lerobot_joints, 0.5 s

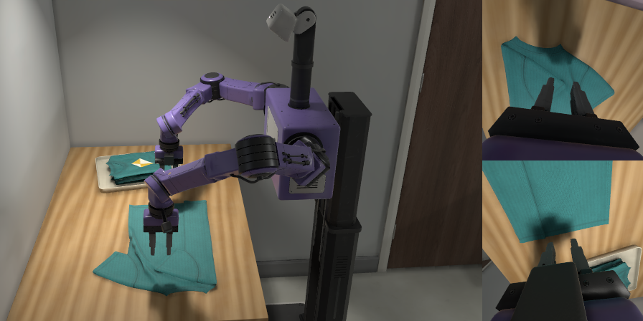R joints 87 47 86 113 -65 -101 7, 461 -146 115, 5 0 -100, 100 0 5, 33. L joints 133 45 30 111 -53 -66 -27, 480 266 116, 4 1 -100, 100 0 4, 34. Torso joints 732. Base. Camera 417 1572 1069, -11 -88 -46, -99 11 3
{"right_j1.pos": 87.2, "right_j2.pos": 47.2, "right_j3.pos": 85.9, "right_j4.pos": 112.7, "right_j5.pos": -65.4, "right_j6.pos": -100.9, "right_j7.pos": 7.0, "right_grip.pos": 35, "left_j1.pos": 133.4, "left_j2.pos": 45.2, "left_j3.pos": 29.5, "left_j4.pos": 111.1, "left_j5.pos": -53.1, "left_j6.pos": -65.5, "left_j7.pos": -27.1, "left_grip.pos": 36, "t1.pos": 731.8, "forward.pos": 0.0, "left.pos": 0.0, "turn_left.pos": 0.0}

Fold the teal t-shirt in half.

{"right_j1.pos": 83.4, "right_j2.pos": 37.5, "right_j3.pos": 86.6, "right_j4.pos": 92.4, "right_j5.pos": -66.6, "right_j6.pos": -98.7, "right_j7.pos": -4.4, "right_grip.pos": 35, "left_j1.pos": 113.7, "left_j2.pos": 29.5, "left_j3.pos": 39.8, "left_j4.pos": 81.1, "left_j5.pos": -41.9, "left_j6.pos": -68.0, "left_j7.pos": -37.1, "left_grip.pos": 36, "t1.pos": 731.5, "forward.pos": -0.1, "left.pos": 0.0, "turn_left.pos": 0.0}
